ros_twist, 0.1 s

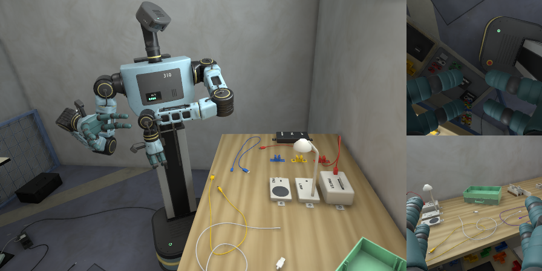R 460 -208 341, 73 68 -6, 67 -73 -11, 112, tips 19 -66 131, 19 66 131, -19 66 131, -19 -66 131. L 306 -93 82, 0 0 -100, -98 -19 0, 20, tips 19 18 109, 19 -18 109, -19 -18 109, -19 18 109. Base. Camera 1196 -92 617, -88 21 -43, 28 95 -11

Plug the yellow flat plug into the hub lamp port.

right_twist: {linear: {x: 0.003, y: -0.003, z: -0.002}, angular: {x: 0.00, y: 0.00, z: 0.00}}
right_gripper: {position: 0.112}
right_thumb: {thumb_x: 0.000, thumb_y: 0.000, thumb_z: 0.000}
right_index: {index_x: 0.000, index_y: 0.000, index_z: 0.000}
right_middle: {middle_x: 0.000, middle_y: 0.000, middle_z: 0.000}
right_ring: {ring_x: 0.000, ring_y: 0.000, ring_z: 0.000}
left_twist: {linear: {x: 0.006, y: -0.002, z: -0.002}, angular: {x: 0.00, y: 0.00, z: 0.00}}
left_gripper: {position: 0.021}
left_thumb: {thumb_x: 0.000, thumb_y: 0.000, thumb_z: 0.000}
left_index: {index_x: 0.000, index_y: 0.000, index_z: 0.000}
left_middle: {middle_x: 0.000, middle_y: 0.000, middle_z: 0.000}
left_ring: {ring_x: 0.000, ring_y: 0.000, ring_z: 0.000}
cmd_vel: {linear: {x: 0.040, y: -0.054}, angular: {z: 0.36}}
